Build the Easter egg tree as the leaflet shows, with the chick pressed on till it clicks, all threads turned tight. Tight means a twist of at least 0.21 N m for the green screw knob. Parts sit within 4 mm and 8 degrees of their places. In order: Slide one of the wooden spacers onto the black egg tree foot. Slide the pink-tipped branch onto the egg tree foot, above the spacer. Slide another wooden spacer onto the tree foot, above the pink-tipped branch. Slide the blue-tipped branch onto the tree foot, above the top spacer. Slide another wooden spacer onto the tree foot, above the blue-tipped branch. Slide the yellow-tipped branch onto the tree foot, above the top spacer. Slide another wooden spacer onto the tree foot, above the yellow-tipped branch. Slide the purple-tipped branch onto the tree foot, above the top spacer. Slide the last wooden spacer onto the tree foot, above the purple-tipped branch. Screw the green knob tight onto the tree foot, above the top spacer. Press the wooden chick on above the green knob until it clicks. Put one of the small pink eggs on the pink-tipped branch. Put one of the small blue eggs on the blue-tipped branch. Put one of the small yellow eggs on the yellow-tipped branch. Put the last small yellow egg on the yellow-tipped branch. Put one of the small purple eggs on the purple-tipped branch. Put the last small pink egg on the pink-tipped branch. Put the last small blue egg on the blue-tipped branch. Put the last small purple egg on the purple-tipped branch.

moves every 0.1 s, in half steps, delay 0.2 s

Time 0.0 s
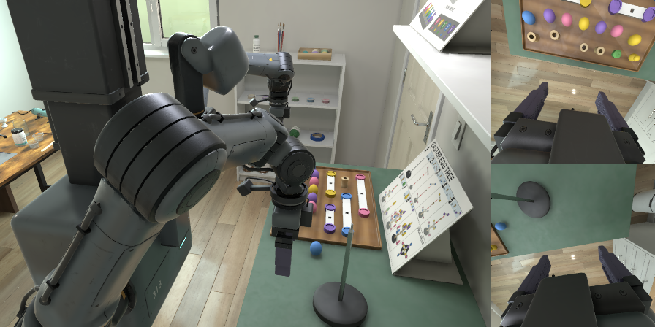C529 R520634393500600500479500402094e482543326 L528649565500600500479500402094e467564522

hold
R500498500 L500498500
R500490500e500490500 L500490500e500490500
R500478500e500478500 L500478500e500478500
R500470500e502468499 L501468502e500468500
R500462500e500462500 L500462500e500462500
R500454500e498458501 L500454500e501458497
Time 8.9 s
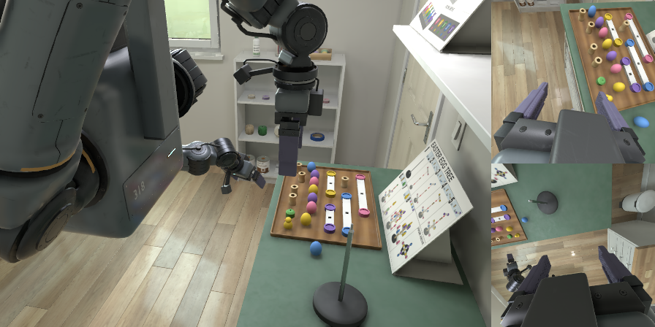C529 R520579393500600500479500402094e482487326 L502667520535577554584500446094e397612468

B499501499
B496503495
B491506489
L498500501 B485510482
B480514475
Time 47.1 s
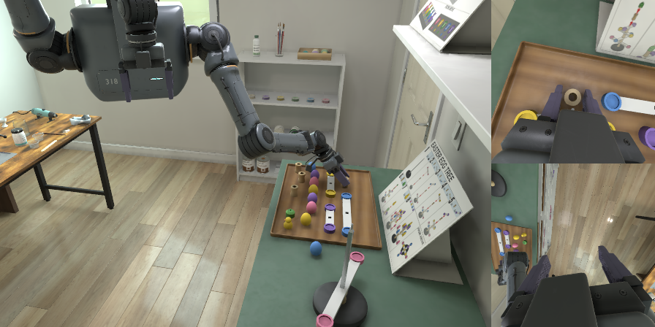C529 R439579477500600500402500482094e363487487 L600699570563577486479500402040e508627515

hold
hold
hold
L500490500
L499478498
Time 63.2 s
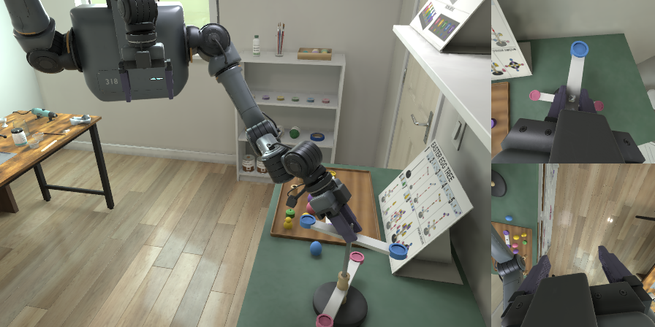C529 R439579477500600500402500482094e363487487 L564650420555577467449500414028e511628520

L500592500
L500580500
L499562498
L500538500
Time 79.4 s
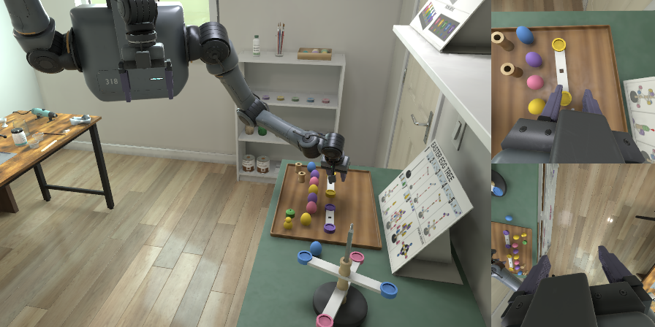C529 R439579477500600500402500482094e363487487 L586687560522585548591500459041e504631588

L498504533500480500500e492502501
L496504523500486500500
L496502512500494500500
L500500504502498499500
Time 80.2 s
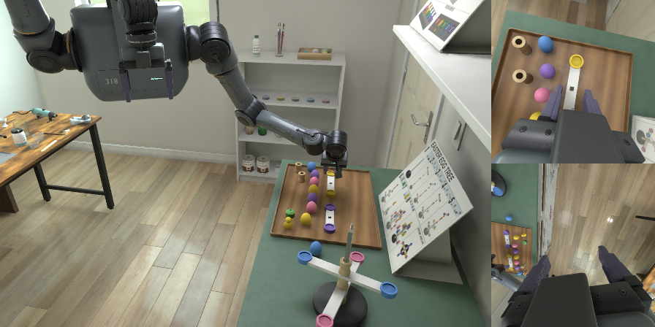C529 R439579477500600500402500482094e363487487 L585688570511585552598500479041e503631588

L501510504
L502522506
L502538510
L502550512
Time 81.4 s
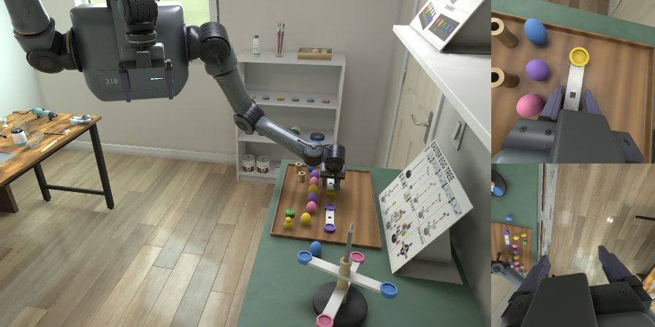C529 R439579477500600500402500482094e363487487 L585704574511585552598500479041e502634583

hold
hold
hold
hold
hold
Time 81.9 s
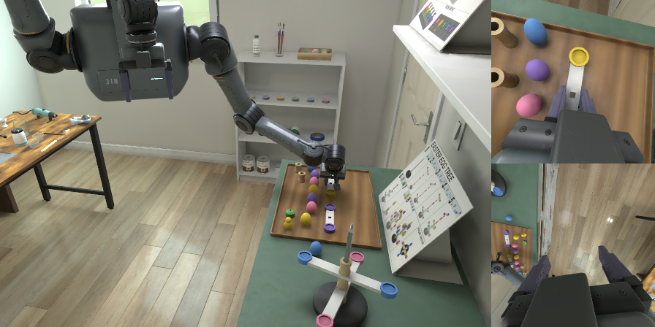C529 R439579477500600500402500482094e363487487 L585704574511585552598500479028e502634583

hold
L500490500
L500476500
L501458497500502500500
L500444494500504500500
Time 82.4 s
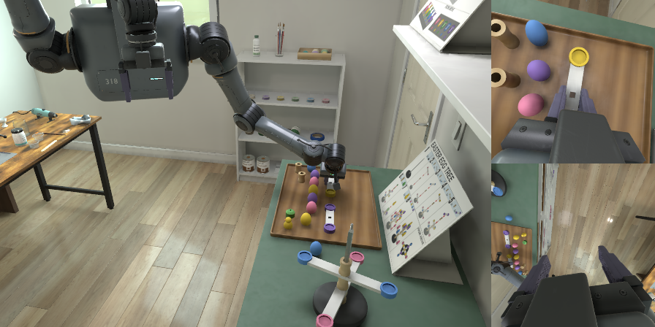C529 R439579477500600500402500482094e363487487 L585701574511585552598500479028e502633584

L498440484500512500500
L494444472500520500500
L491448460500528500500
L491452454500534500500
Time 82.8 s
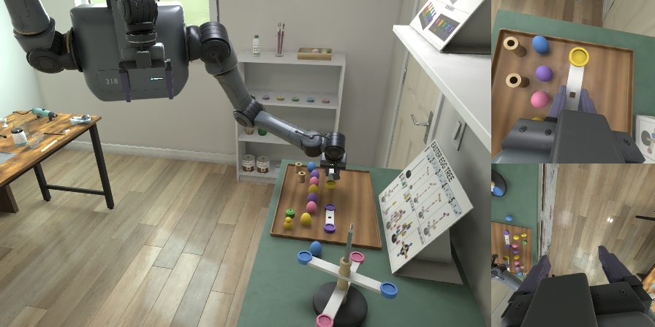C529 R439579477500600500402500482094e363487487 L585689570516585550595500470028e501631590

L490452450501538502500
L490452450501538502500
L492452450500536500500
L491454448500536500500
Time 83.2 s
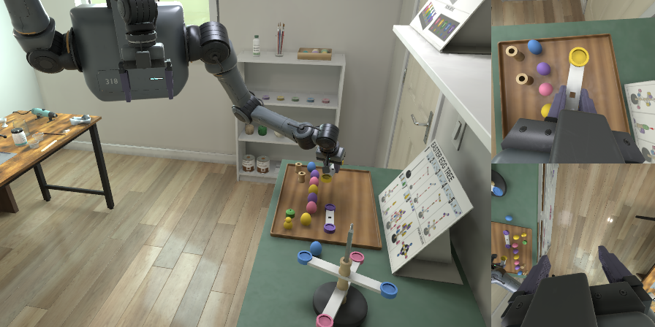C529 R439579477500600500402500482094e363487487 L583679560528585545585500447028e500629594

L491454448500536500500
L491454448500536500500
L491456448500538500500
L493458447500538500500e487514488
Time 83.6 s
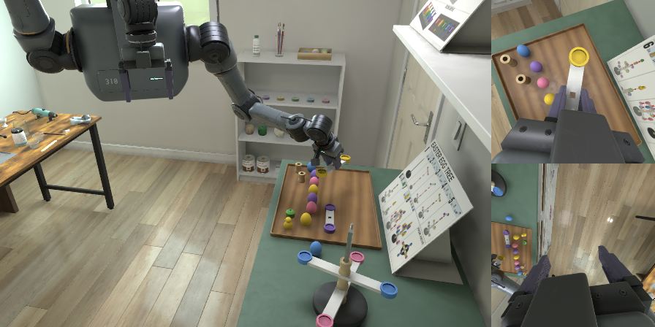C529 R439579477500600500402500482094e363487487 L580667547540585534565500424028e500628597

L497462448500536500500
L499466447500536500500
L501468446500536500500
L503472445500536500500
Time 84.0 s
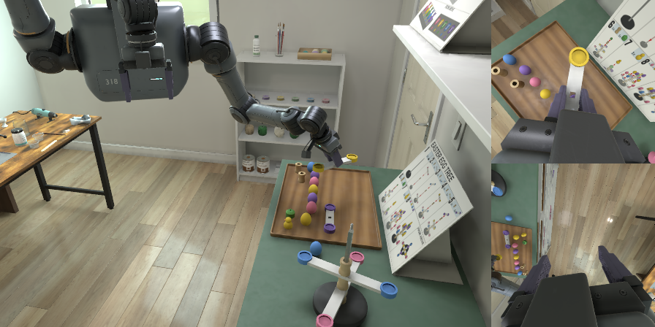C529 R439579477500600500402500482094e363487487 L579658536549585522540500408028e497631593

L507476444498538501500
L507478444498538501500
L507480444499536498500
L507478444501536497500
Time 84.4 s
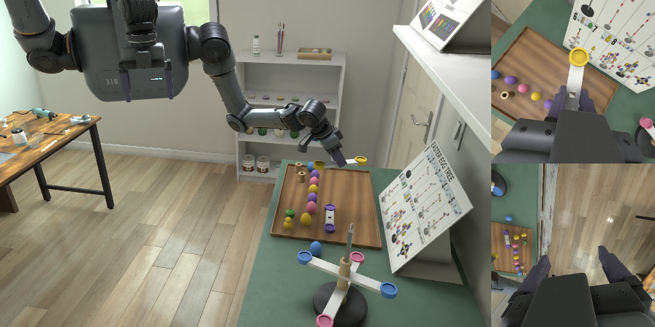C529 R439579477500600500402500482094e363487487 L580653523552585506512500401028e493637582

L507478444500536500500
L506478442500536500500
L505480440500536500500
L504482438500536500500
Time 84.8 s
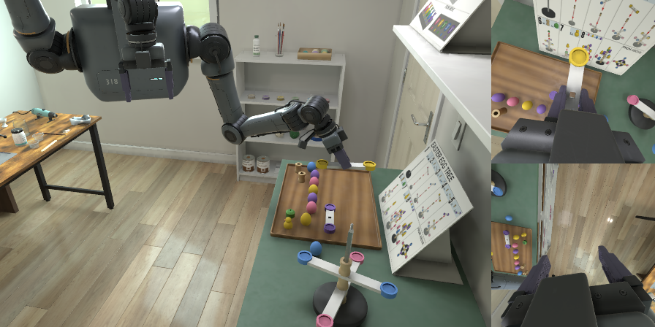C529 R439579477500600500402500482094e363487487 L581648510552585491484500401028e490642566

L500482434500536500500
L499484430499538498500
L498486428500538500500
L496486422500536500500
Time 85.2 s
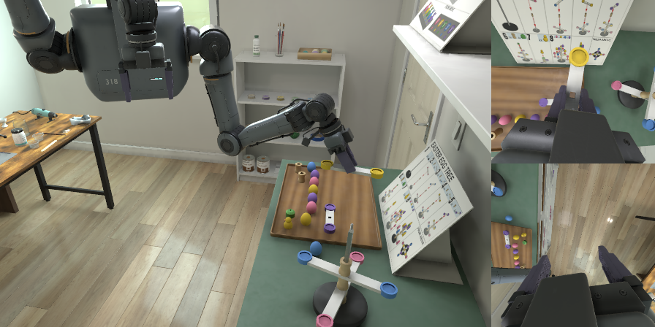C529 R439579477500600500402500482094e363487487 L582644496548585477456500410028e487643547

L495488419500536500500
L493490419500536500500
L492488417500536500500
L493488419500536500500
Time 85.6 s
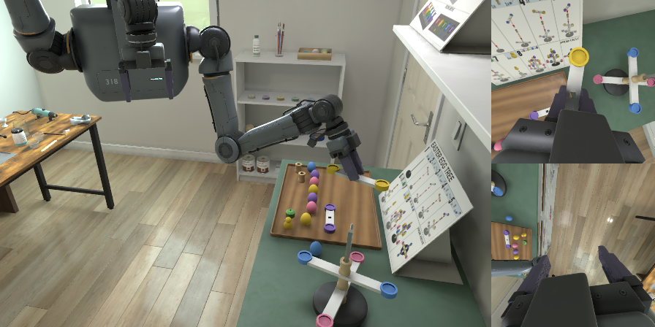C529 R439579477500600500402500482094e363487487 L581642478539585464433500426028e488640530

L491490424500538500500
L488490430498538501500
L485488433498536501500
L485488439500536500500
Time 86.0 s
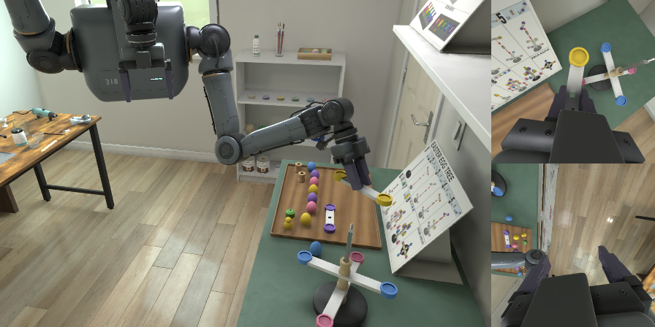C529 R439579477500600500402500482094e363487487 L578639461527585454414500449028e489634514

L481488445500536500500
L479488450500536500500
L478488453500536500500
L478488455500536500500
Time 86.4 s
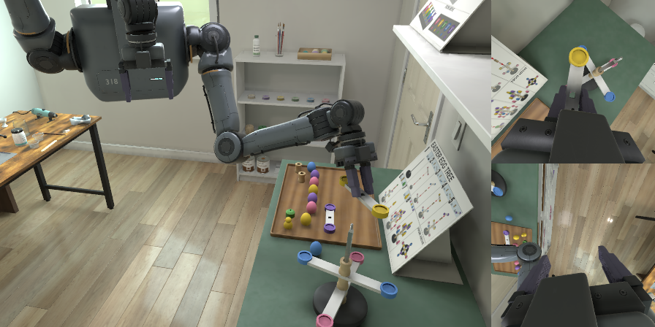C529 R439579477500600500402500482094e363487487 L574637448513585449403500475028e490626503

L478488455500538500500
L479488457500538500500
L479486457500536500500
L477486457500536500500
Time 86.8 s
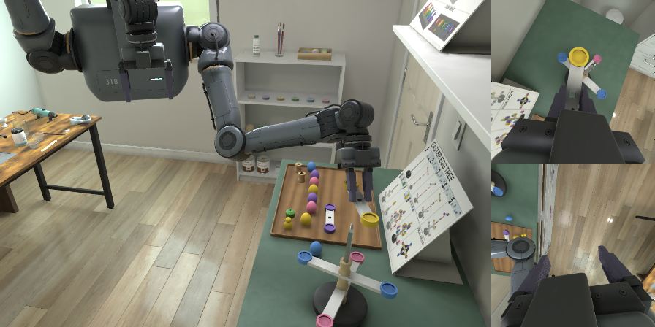C529 R439579477500600500402500482094e363487487 L569634438498585447400500504028e492619495

L477488457500536500500
L479488457500536500500
L481490460500534500500
L482494464500532500500
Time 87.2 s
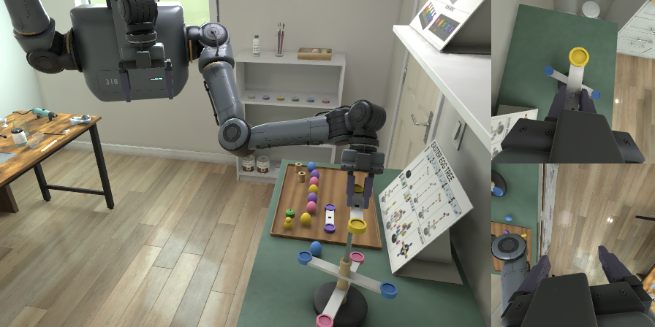C529 R439579477500600500402500482094e363487487 L565632429485585449404500528028e495613490

L485502472500526500500
L488506479500518500500
L493508488500510500500
L498504494
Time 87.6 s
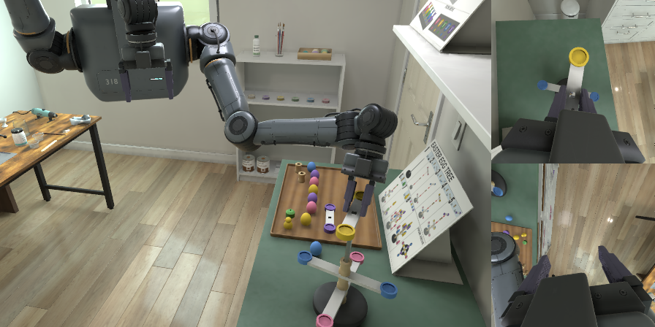C529 R439579477500600500402500482094e363488487 L561632422473585454413499550028e500606487

L499502498497502499500
hold
L500500500500500500500
hold
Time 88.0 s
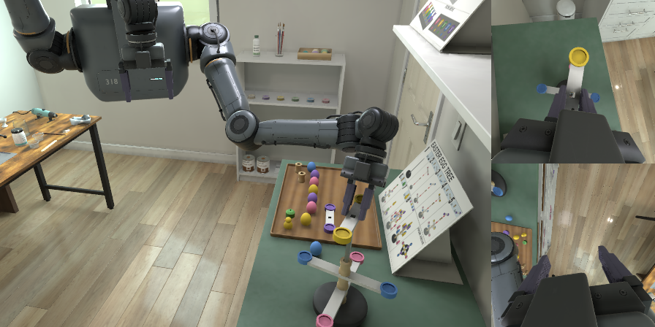C529 R439579477500600500402500482094e363488487 L560632421473585454415500552028e500606487

hold
L500502500
L501506502
L501516504
L501524502500498500500
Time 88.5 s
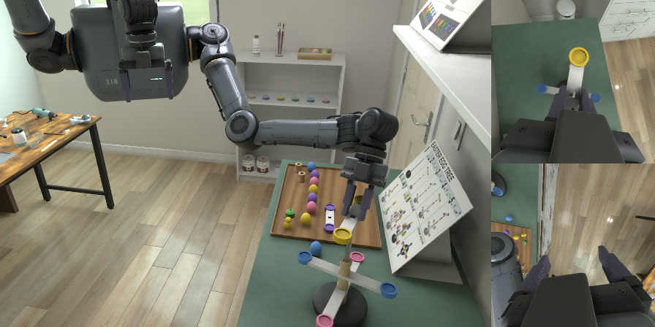C529 R439579477500600500402500482094e363488487 L561633421473585454414500552028e500606487

L501528502
L500528500
L500522500
L500518500
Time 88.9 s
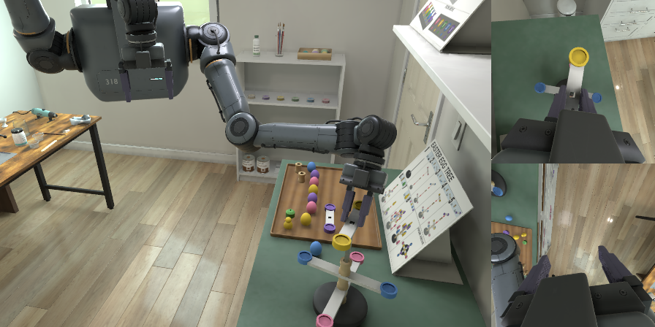C529 R439579477500600500402500482094e363488487 L561639421473585454414500551028e500609489

L500524500
L500538500
L500562500
L500580500
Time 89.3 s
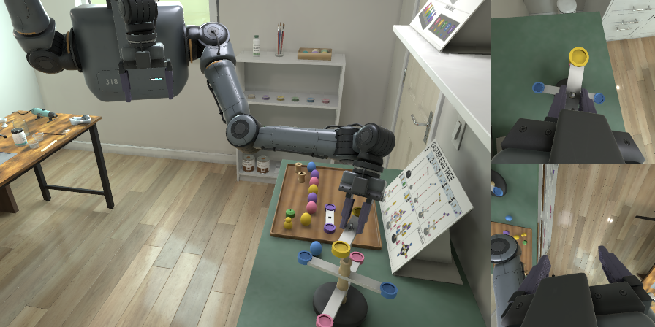C529 R439579477500600500402500482094e363488487 L561645421473585454414500551028e500611491

L500578500
L502560499
L500536500
L500520500500500500514
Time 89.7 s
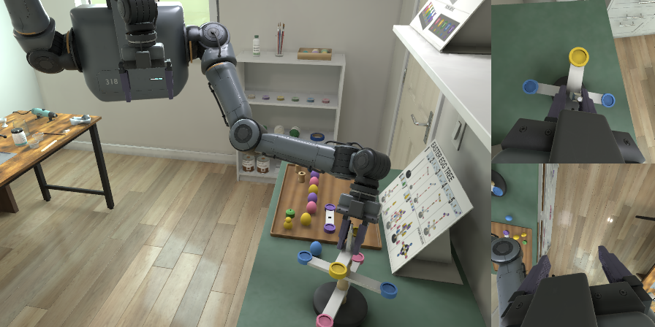C529 R439579477500600500402500482094e363488487 L561661421473585454414500551028e503615496

hold
hold
hold
L500500500
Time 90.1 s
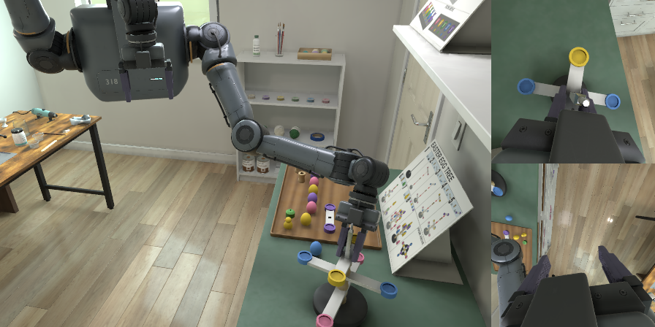C529 R439579477500600500402500482094e363488487 L561663421473585454414500551031e503616497

hold
hold
hold
L505494507
L510488515
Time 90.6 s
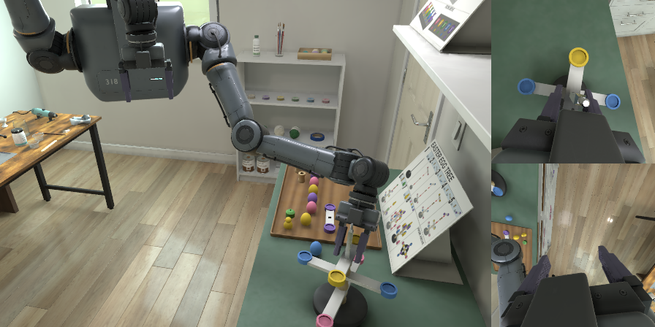C529 R439579477500600500402500482094e363488487 L561663421473585454414500551042e503616497

L514478527500498500500
L518472536502494499500
L519474540502488499500
L519482540502480499500
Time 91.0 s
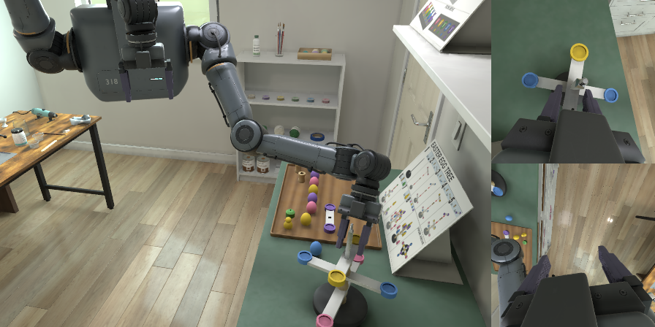C529 R439579477500600500402500482094e363488487 L564659427474585454413500549042e502616496

L515490539504472499500
L512496538504466499500
L512498538504464500500
L512498538504464500500
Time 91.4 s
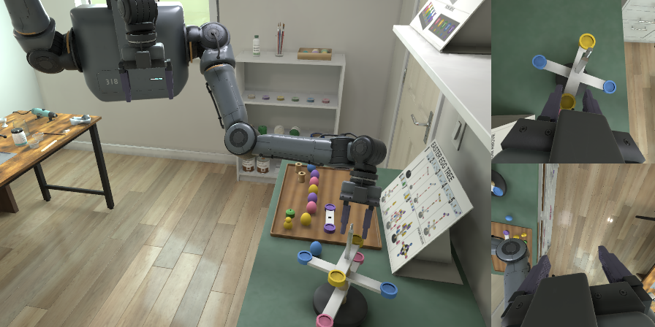C529 R439579477500600500402500482094e363488487 L568656435485586451405500530042e496620498

L514498537504464499500
L510500539504464499500
L511498541504464500500
L513498540504464500500
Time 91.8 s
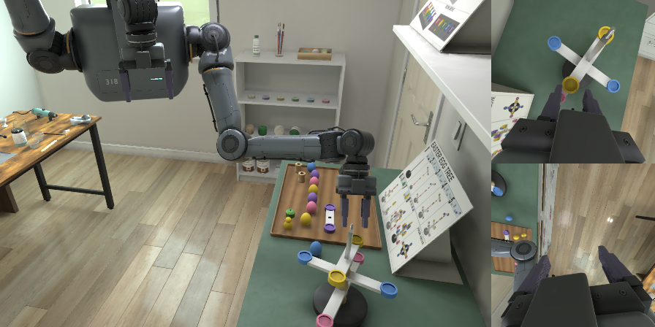C529 R439579477500600500402500482094e363488487 L570656444499588452400500502042e491627504

L513498540504464500500
L511498541504462500500
L512500543504462500500
L509504546503464503500
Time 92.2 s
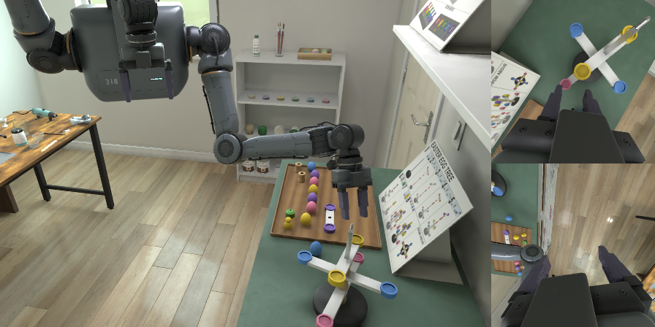C529 R439579477500600500402500482094e363488487 L573655453512589457403500474042e489633512

L508508550503464503500
L507510553503464501500
L507514557503464501500
L503518559503464501500
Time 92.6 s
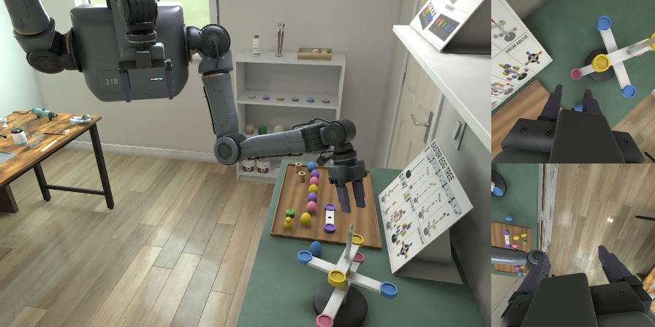C529 R439579477500600500402500482094e363488487 L575656463521590463413500451042e488637520

L503522563500464500500
L501524566500464500500
L500524566501464502500
L500524566501462502500
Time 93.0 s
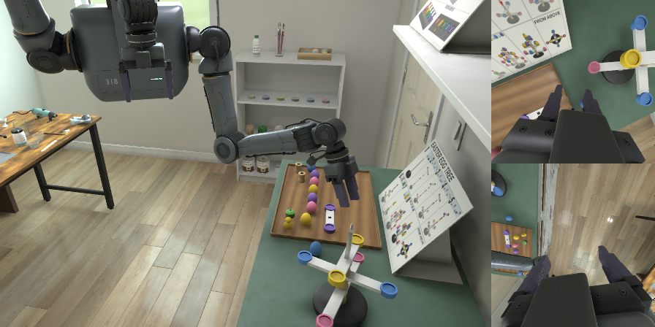C529 R439579477500600500402500482094e363488487 L576660476530591471430500428042e486641534

L500524566501462502500
L498524569503464501500
L497522570502464499500
L494520573500464500500
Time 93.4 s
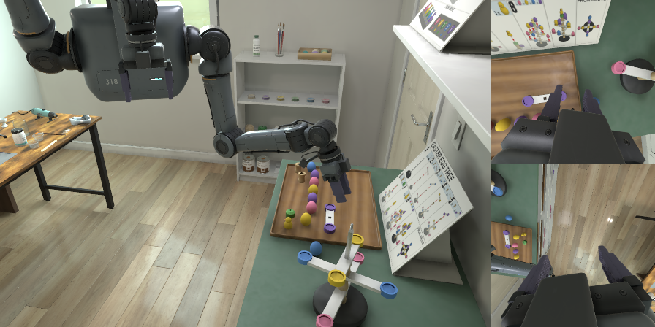C529 R439579477500600500402500482094e363488487 L576666491536591481454500411042e485644548

L491520576499464498500
L489518579499464498500
L487516584499464498500
L484514583499464498500
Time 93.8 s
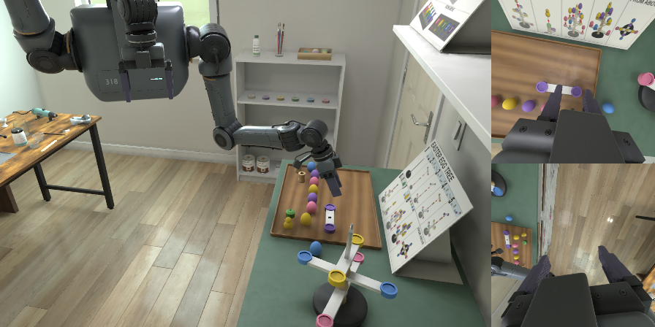C529 R439579477500600500402500482094e363488487 L574671510541591493484500401042e482643568

L481514586501462497500
L482514588501462497500
L484514587501464497500
L481514586501464497500
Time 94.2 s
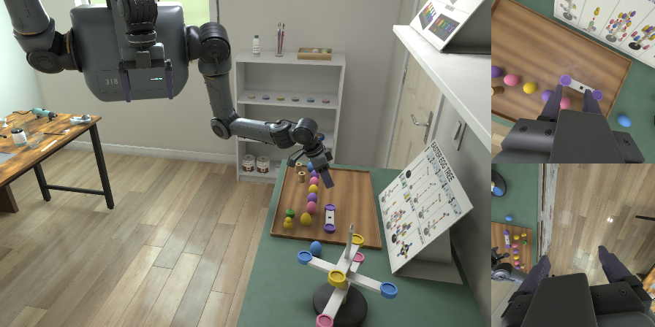C529 R439579477500600500402500482094e363488487 L570673530543590505512500401042e479638584

L481512584501464497500
L483512584501464497500
L483512579503464497500
L484512577503462497500
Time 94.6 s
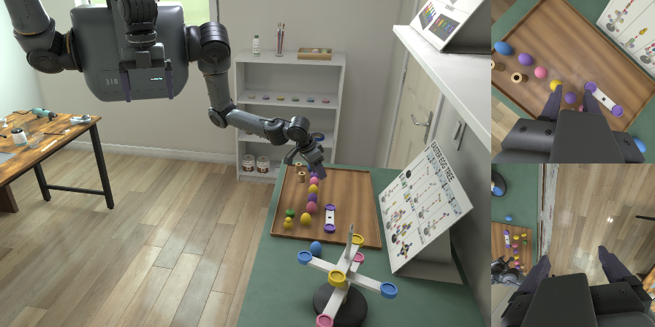C529 R439579477500600500402500482094e363488487 L566676549542589518539500408042e476633597

L487510573501462497500
L486512570501464497500
L485512568504464499500
L487510567504464499500
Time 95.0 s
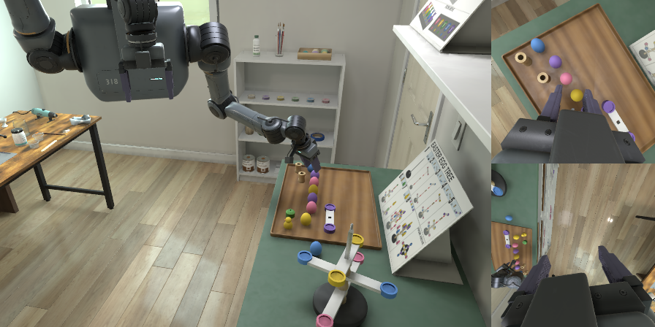C529 R439579477500600500402500482094e363488487 L563679565537588530564499423042e475627605

L486510565504464499500
L484510566504462499500e492490512
L486510565503462497500e488494507
L484510566502464499500e493496505
